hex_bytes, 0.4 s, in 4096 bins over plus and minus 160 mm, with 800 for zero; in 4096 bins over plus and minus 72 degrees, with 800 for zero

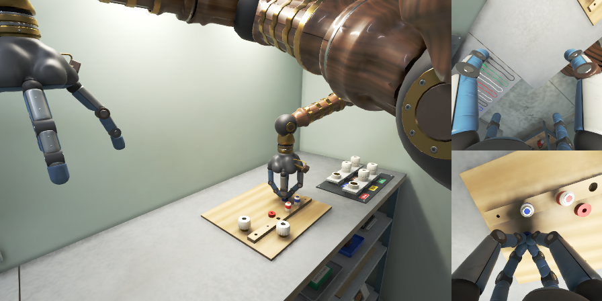R 214 464 861, 0 100 0, -94 0 33, 8, tips 0 -14 177, 10 0 175, 0 13 177, -11 0 175. L -302 110 377, 0 100 0, 76 0 65, 195, tips 0 110 179, 110 0 179, 0 -110 179, -110 0 179. Base. Camera 501, -2 30 95, 100 5 0

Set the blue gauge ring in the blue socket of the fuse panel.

82B7BE786800800800DA380075B8258B77F58257FE8B9827748802832800800800800800800000800800800800800800800800800800800800800800800
